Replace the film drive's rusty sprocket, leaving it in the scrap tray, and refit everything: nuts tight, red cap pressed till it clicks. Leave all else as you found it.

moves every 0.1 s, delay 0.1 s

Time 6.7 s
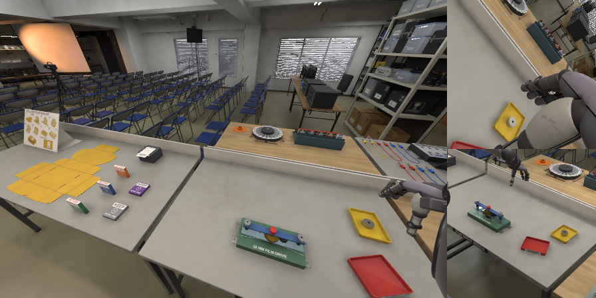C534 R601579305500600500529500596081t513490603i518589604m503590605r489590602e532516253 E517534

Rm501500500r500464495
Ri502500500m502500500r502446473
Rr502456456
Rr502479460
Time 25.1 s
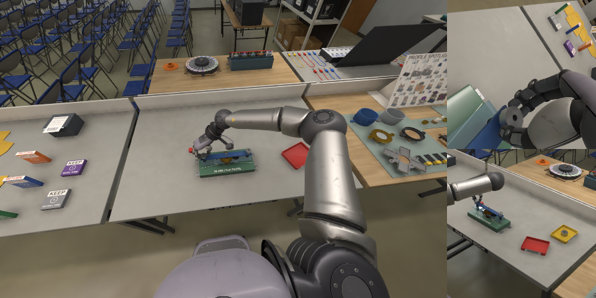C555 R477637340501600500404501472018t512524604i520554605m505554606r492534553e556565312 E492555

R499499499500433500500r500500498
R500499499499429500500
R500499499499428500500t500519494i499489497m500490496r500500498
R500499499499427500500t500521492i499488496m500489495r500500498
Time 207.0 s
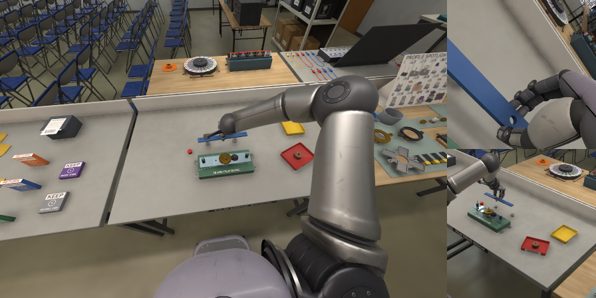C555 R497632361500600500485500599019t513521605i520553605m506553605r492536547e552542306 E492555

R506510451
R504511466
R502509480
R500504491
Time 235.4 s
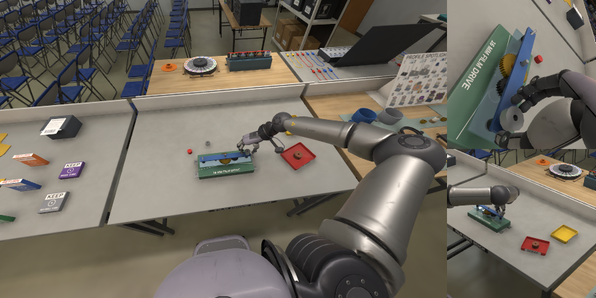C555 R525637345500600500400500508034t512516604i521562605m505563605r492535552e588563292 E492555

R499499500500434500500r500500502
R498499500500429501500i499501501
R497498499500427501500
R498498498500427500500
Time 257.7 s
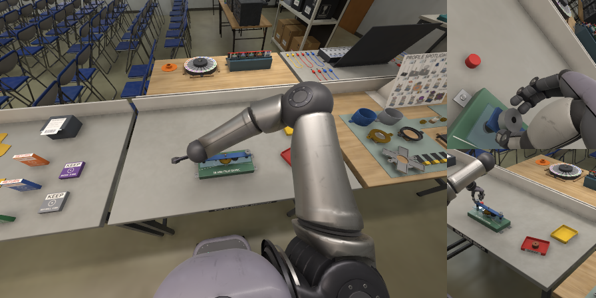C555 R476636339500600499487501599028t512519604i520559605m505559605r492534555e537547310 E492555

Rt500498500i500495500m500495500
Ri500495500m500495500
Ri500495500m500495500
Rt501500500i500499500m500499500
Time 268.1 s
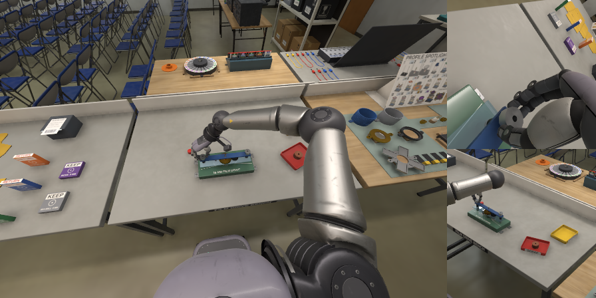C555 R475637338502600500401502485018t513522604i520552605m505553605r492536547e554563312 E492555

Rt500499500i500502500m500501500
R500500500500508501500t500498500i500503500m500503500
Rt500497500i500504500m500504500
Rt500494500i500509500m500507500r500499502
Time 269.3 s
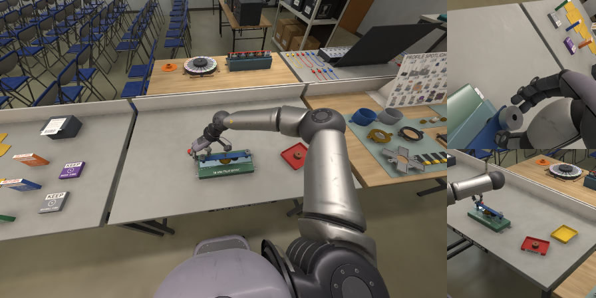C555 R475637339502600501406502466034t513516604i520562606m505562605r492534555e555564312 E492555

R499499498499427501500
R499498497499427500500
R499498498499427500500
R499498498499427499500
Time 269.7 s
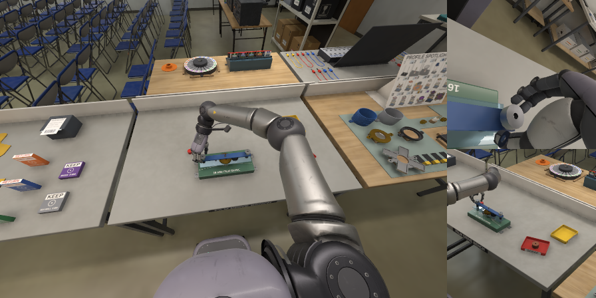C555 R476637338500600501461501408034t513516604i520562606m505562605r492534555e538573315 E492555

R499498498500427499500
R500498498500427499500
R500498498500427499500
R501498499500427499500
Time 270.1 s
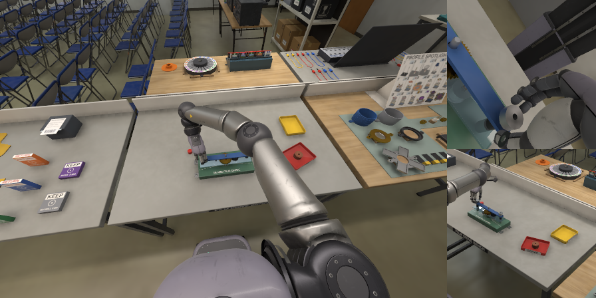C555 R476637338500600500541500409034t513516604i520562606m505562605r492534555e518575312 E492555

R500499499500428499500
R500499500500428499500
R500499500500428499500
R500499499500428499500
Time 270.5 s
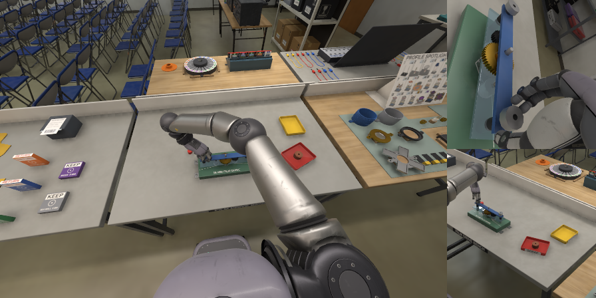C555 R476637338500600500595500467034t513516604i520562606m505562605r492534555e513570311 E492555

R500499499499428500500
R500499498499428500500
R500499498499428500500
R500499498500428499500
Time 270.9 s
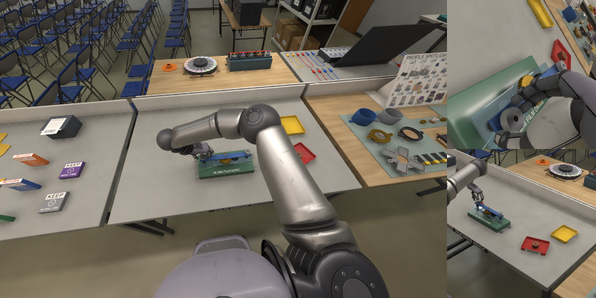C555 R476637339500600500588500547034t513516604i520562606m505562605r492534555e519561311 E492555

R500499498500428499500
R500499498499428499500
R500499497499428500500t500503500i500495499m500497500
R500499497499428500500t500504500i500493499m500495500
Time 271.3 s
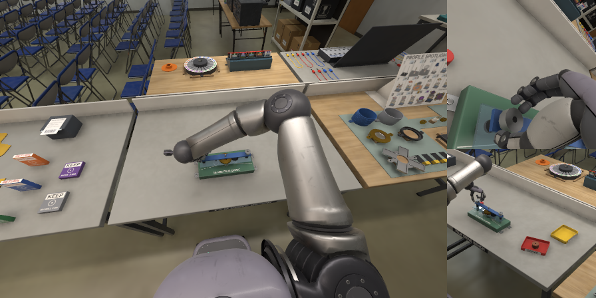C555 R476637339501600500527500596034t513516604i520562606m505562605r492534555e530552312 E492555

R500499497500431500500t500504500i500494500
R499499498500449500500t499504500i500496500m500495500
R499499498t499503500i500496500m500495500
Rt500504500i500499500m500495500
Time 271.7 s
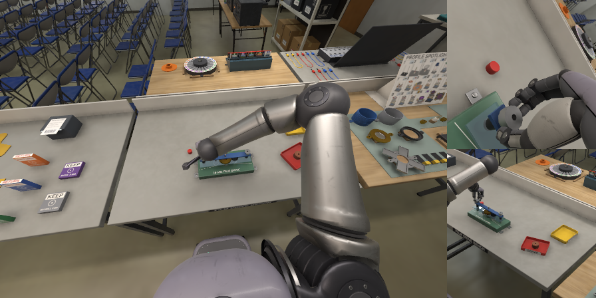C555 R475637338501600500458500591023t513521604i520556605m505556605r492534555e544548310 E492555

Rt500504500m501500500
R499500498500499500500t500502499i499498499m500498499
Rt501511497i499492498m500493497r500500498
R499500499t502520493i498488496m500488495
Rt502523492i498486496m500487495r500500497
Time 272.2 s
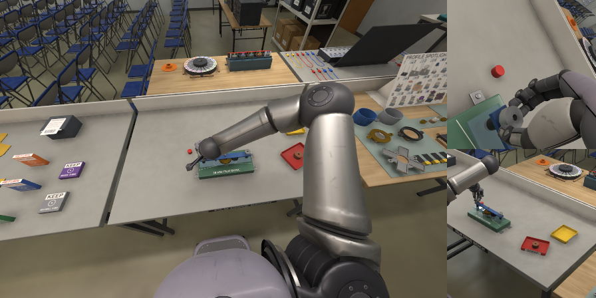C555 R476637338501600500453500588019t513524604i520555605m505555605r492534555e546547309 E492555

R499499499500510500500
R499499499500531500500r500500498
R499499499500551500500t502517494i498491497m500491496r500500498
R499499499501563500500t502516495r500500498e459512506
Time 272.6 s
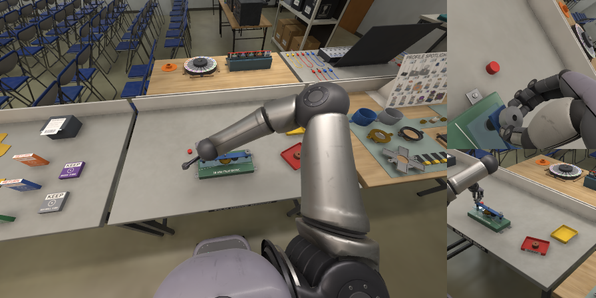C555 R475637338501600500470501595018t512524604i520554605m505554605r492534552e544547310 E492555

R499499499501568500500t503517494r500500498
R500499498501570500500t504520493i499490497m499490496r500500498
R500499498501570499500t504523492i499489497m499489496r500500498
R499499498501570499500t505524491i498488496m499488495r500501498
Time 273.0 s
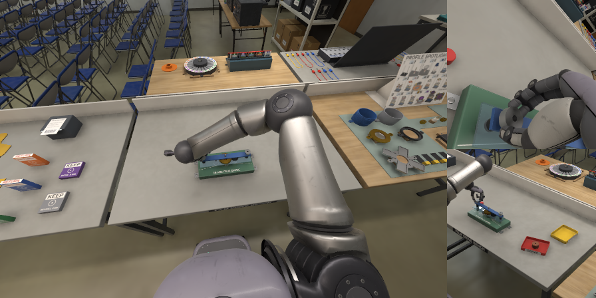C555 R476637338500600500544500590018t511523604i520554605m505553605r492534549e531552312 E492555

R499499498500570499500
R499499498500570500500
R500499498500570500500
R499499498501570500500r500501499
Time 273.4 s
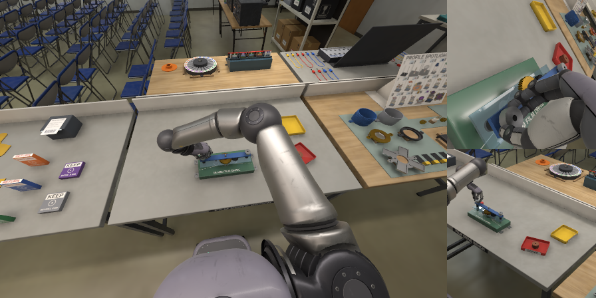C555 R476637338500600500595500531017t512524604i520554605m504553605r492535548e519560311 E492555

R499499499501570499500
R500499499501570500500
R500499499500570500500
R500499499500570500500
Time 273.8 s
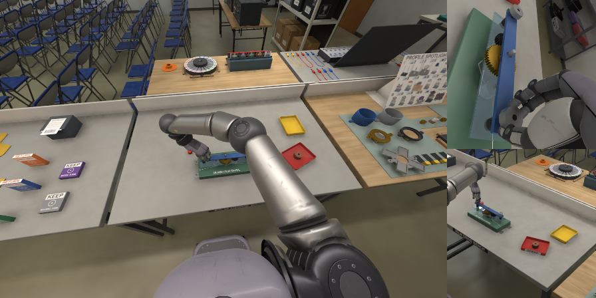C555 R476637338500600500589500454017t513524604i520554605m504553605r492536547e513569310 E492555

R500499499500570500500
R500499499500570500500t502520493i498489496m500490496
R500499499500570499500t501516495i499491497m500493497
R500499499500570499500
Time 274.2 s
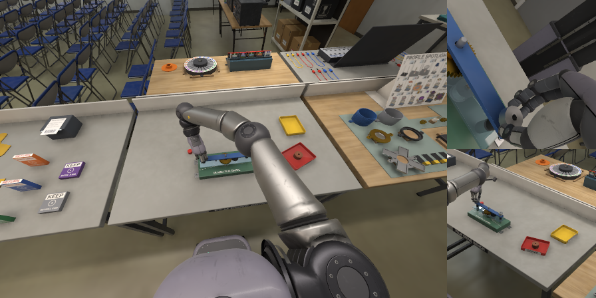C555 R476637338500600500530500405017t513524604i520554605m504553605r492536547e517575312 E492555

R500499499500571499500t501516495
R500499499500571500500t502519494i498490497m500491496
R500499499500571500500t503517494i498491497m500492496
R500499499500571501500t504518494m500491496
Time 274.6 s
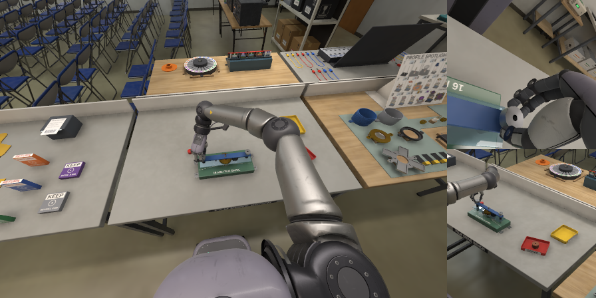C555 R476637338501600501453501412017t510524604i521554605m504553605r492536547e535574315 E492555

R500498499500561501500t506521493i497489497m500490496
R500498498500540501500t507523492i497488496m500489496
hold
Rt509523492m500488495
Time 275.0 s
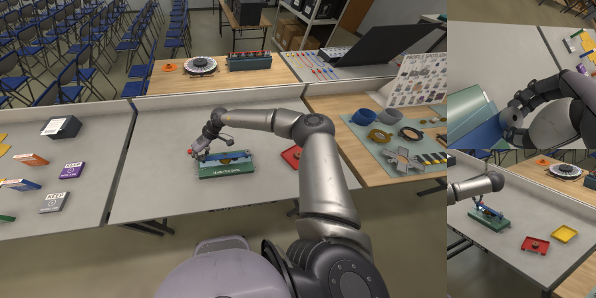C555 R475637338500600500410500456016t508525603i520553605m504553605r492536547e552569313 E492555

R499499498500502500500
hold
Rt511523491
Rt509519494i498491497m500491496
Rt504507499i499496499m500496499
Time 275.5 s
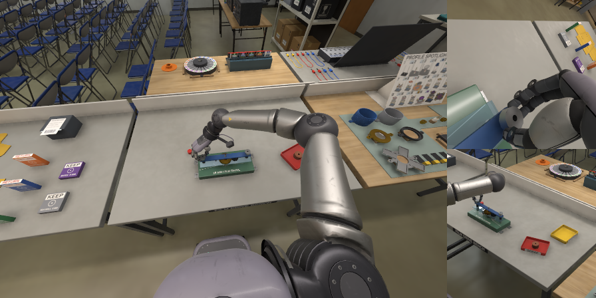C555 R475637338500600500409500459016t508525604i520553605m505553605r492536547e554568312 E492555

Rt500499500i500501500m500501500
Rt500498500i500502500m500502500
R500499499t500498500i500504500m500503500
Rt501497500i500504500m500504500
Rt503494500i500506500m500507500r500499503
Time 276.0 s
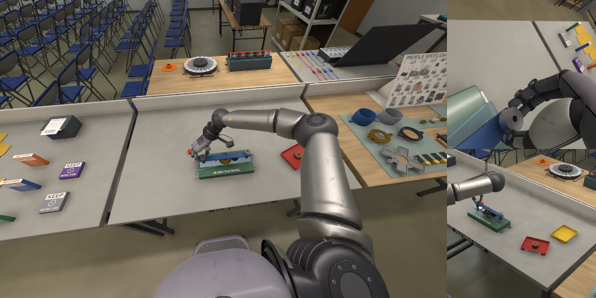C555 R475637338500600500409500459021t507522604i520555605m505555605r492536547e554568313 E492555

Rt504495500i500505500r500498505
Rt504497500r500498506
Ri500502500r500499505
Rr500500504
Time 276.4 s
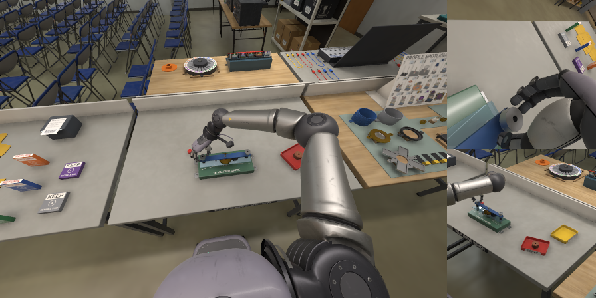C555 R476637338500600500409500459032t510517604i520561605m505562605r492534551e554568313 E492555

Rt501500501
hold
hold
R499498499500478500500
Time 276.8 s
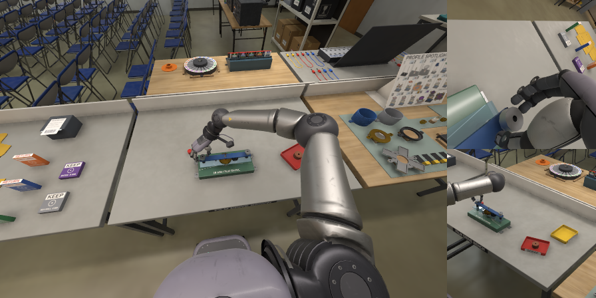C555 R476637338500600500409500459033t512516605i520562605m505562605r492534555e554568313 E492555

R499496499500456499500
R499495499500438500500
R498494499499432500500
R499493499499430500500
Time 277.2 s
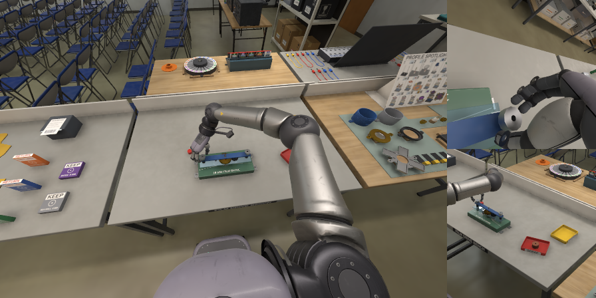C555 R476636338501600501438501422033t512517605i520562605m505562605r492534555e545571314 E492555

R499493498499430500500
R499493498499430500500
R499493498499430499500
R499493499500430499500
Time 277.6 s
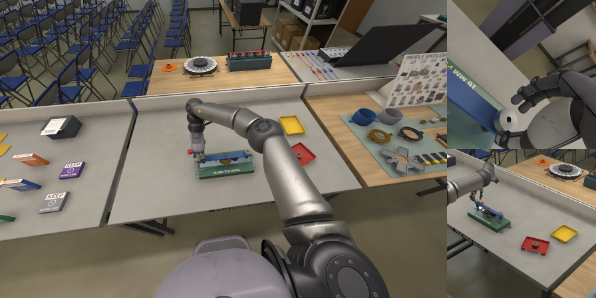C555 R476635338500600500512500401033t512517605i520562605m505562605r492534555e525574314 E492555

R498492500500430499500t500498500i500502500m500501500e466485490
R492491508500433499500e466483487
R484491516500436499500i500501500
R477492523500437499500
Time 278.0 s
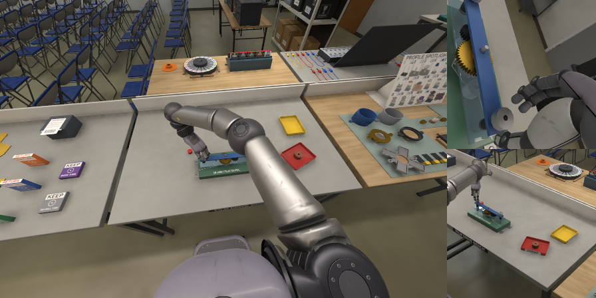C555 R474632339500600500578500437036t512515605i520564605m505563605r492534555e512570310 E492555

R473494527500437500500
R472497529499437500500
R472501530500437500500
R472507529500437500500
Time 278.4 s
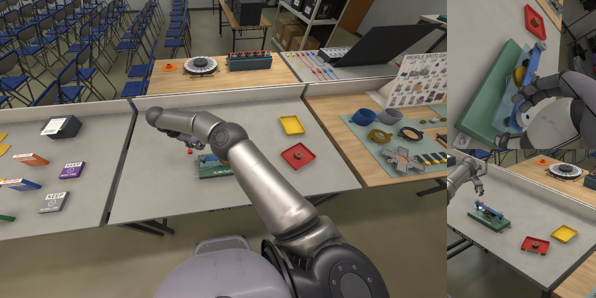C555 R466631348500600500600500503036t512515605i520564605m505563605r492534555e502569305 E492555

R474515527500436500500
R478523523500436500500
R482530519500436500500
R486535513500436501500
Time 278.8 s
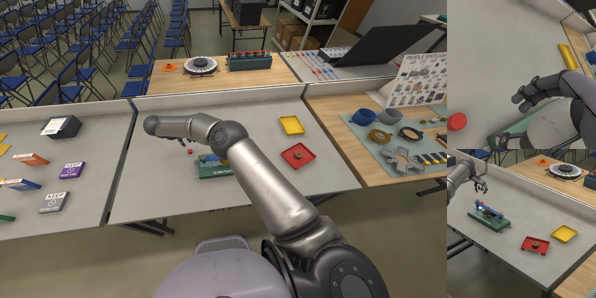C555 R458636357501600500574499568036t512515605i520564605m505563605r492534555e502567305 E492555

R490538508499437501500
R494539504499439501500
R497537501499444501500
R499527498499460501500
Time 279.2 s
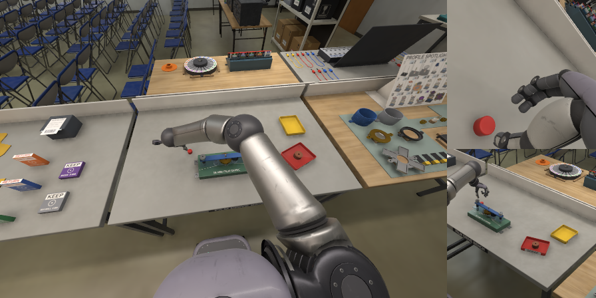C555 R455648361502600500513499599036t512515605i520564605m505563605r492534555e510566309 E492555

hold
R499505498500491501500
hold
hold
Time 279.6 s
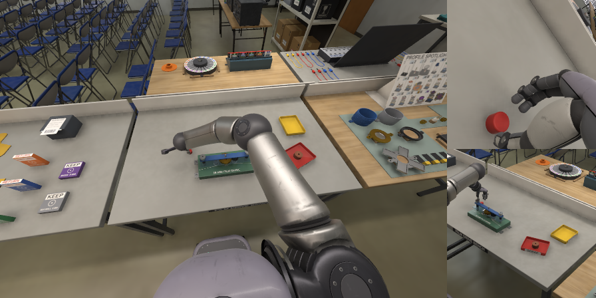C555 R454653361501600500486500599036t512515605i520564605m505563605r492534555e516568311 E492555

hold
R500507499
R500514499
R500518499
R500516500500500501500
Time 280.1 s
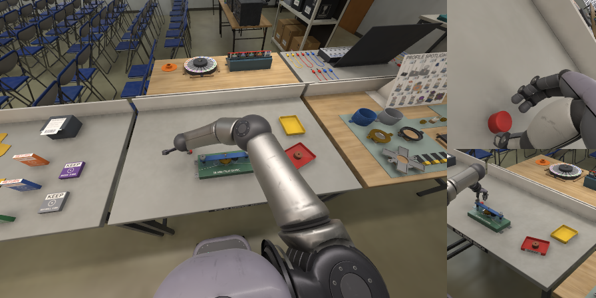C555 R454655361501600500485500599036t512515605i520564605m505563605r492534555e515569311 E492555

R500510500
hold
hold
R500500499t501506500i500496500m500495500
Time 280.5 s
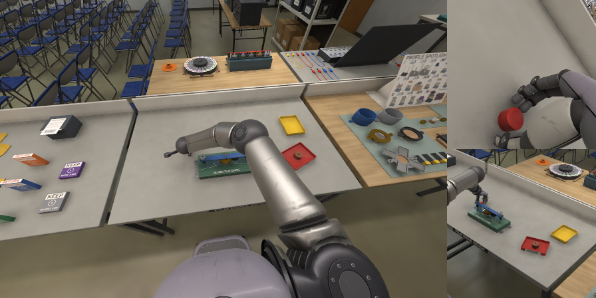C555 R454659361500600500485500599036t512515605i520564605m505563605r492534555e515572311 E492555

Ri500495500
Rt500507500m500495500
Rt500506500i500495500m500494500
Rt500505500i500495500m501495500
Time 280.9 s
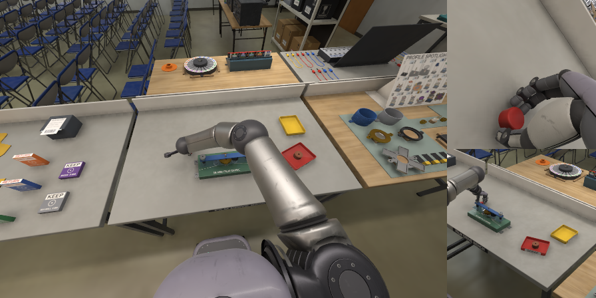C555 R454660361500600500485500599026t513520605i520559605m505559605r492534555e515572311 E492555

Rt500505500i500495500m501494500
Rt500501499i500495500m500499499
Ri500495500m500500499
Rt500506499i499499500m500497499
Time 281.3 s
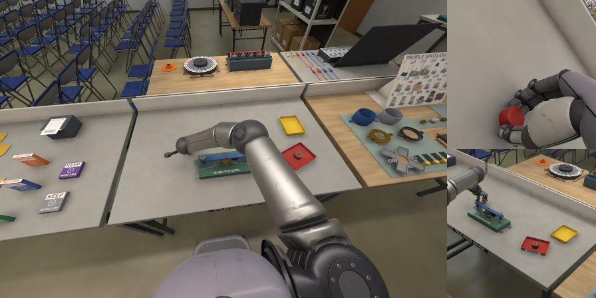C555 R454659361500600500485500599019t513523605i520554605m506555606r492534555e515572311 E492555

Rt501511498i499498499m500495499r500500498
Rt501512498
Rm499495498r500500497
Ri499496499m499494498
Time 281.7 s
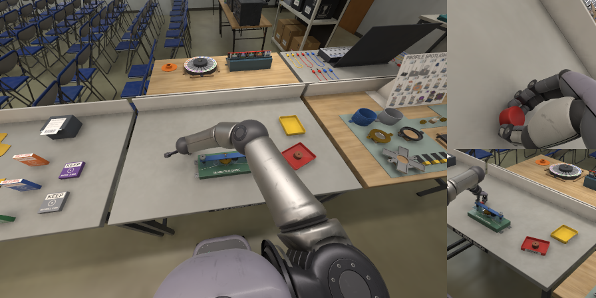C555 R454659361500600500485500599017t513525605i520554605m506555606r492534554e515572311 E492555

Rr500500498
Rr500500498
Rt501510497r500500498
Rr500500498
R501492499m500493498r500500498
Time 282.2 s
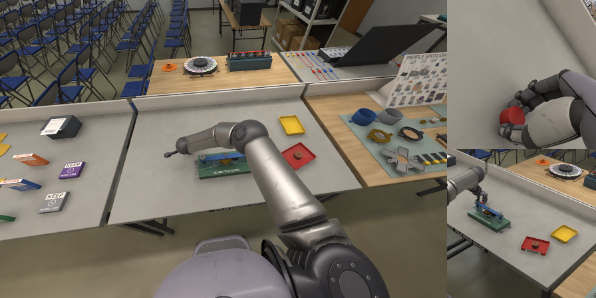C555 R455659361500600500485500599017t513525605i520554605m505554606r492534551e515572311 E492555

R502478499i500495498r500500498
R505461497m500493497r500501498
R511449494t500511497
R520445490i499496499
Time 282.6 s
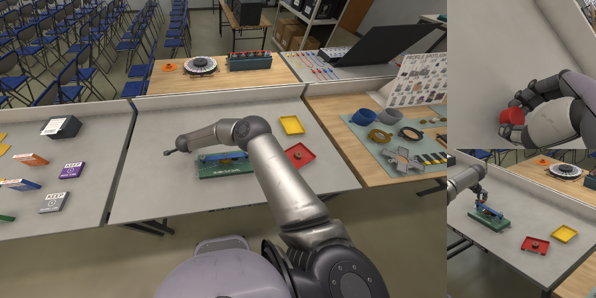C555 R455654360500600500485500599017t513525605i520554605m505554606r492534548e517568311 E492555

R531448486r500501499
R541457482t500513496
R549468478
R555480475499501500500
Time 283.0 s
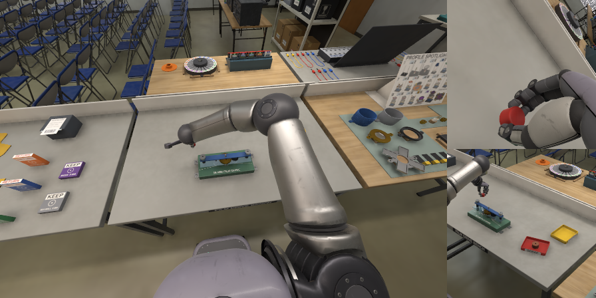C555 R464638357499600500485499599017t513525605i520554605m505554605r492536547e527552311 E492555

R558489474m500493497
R559496474
R559499474
R554501476e549493486
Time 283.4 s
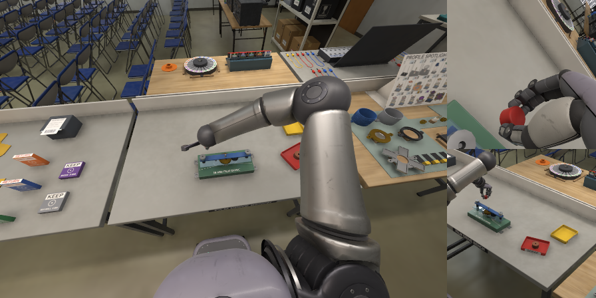C555 R482632349499600500486500599016t513525605i520554605m505554605r492536547e544543308 E492555

R546503479e543498487
R533503484e530501490
R518502490500500499500e518501494
Re507500497
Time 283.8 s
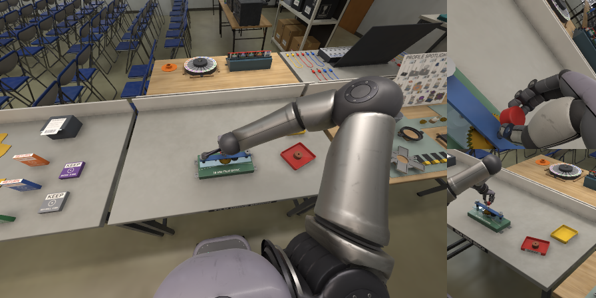C555 R498633343499600500486500599016t513525605i520554605m505554605r492536547e558542304 E492555

hold
hold
hold
R499501499
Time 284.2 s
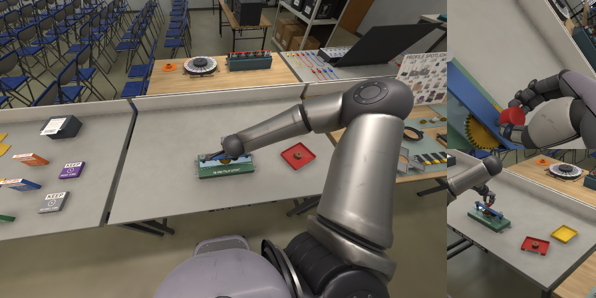C555 R500633342500600500486500599016t513525605i520554605m505554605r492536547e560541303 E492555

R498502499
R498505499
R498507499
R499507499
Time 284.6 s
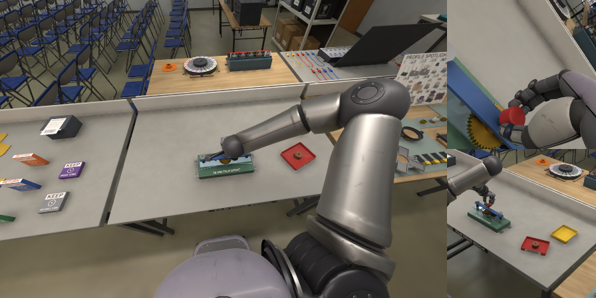C555 R500634341500600500486500599016t513525605i520554605m505554605r492536547e560542304 E492555

hold
hold
hold
Rt500511497m500492497
hold
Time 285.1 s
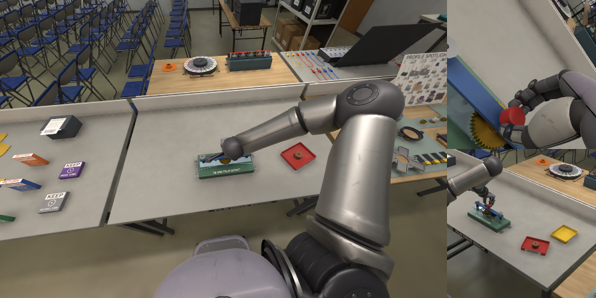C555 R500636341500600500486500599016t513525605i520554605m505554605r492536547e560543304 E492555

R499501499
R499504499
R499506499
hold
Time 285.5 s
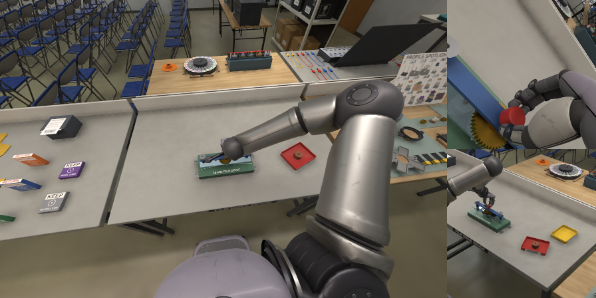C555 R500636341500600500486500599017t512525605i520554605m505554605r492536547e559543305 E492555

Rt500506499i500498500m500496499
Rt501500500i500499500m500499500
Rt500499500i500502500m500502500
Rt500497500i500503500m500503500
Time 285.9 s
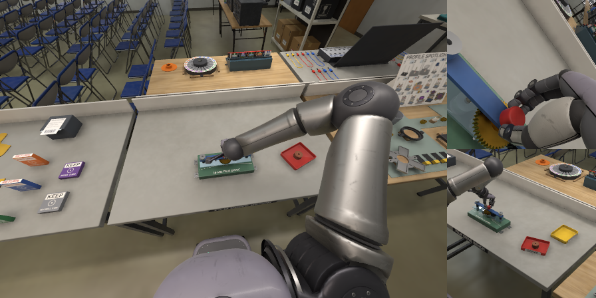C555 R500638341500600500486500599018t512524605i520554605m505555606r492536547e559544305 E492555

Rt500497500i500504500m500504500
Rt500494500i500506500m500506500r500499502
Ri500504500m500504500r500499504
Rr500499505
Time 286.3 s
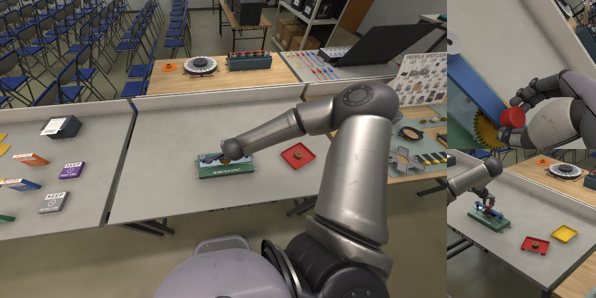C555 R500638341500600500486500599028t512520605i520560605m505560606r492535548e559544305 E492555

Rr500499505
Rr500499504
Rr500500503
Rr500500502
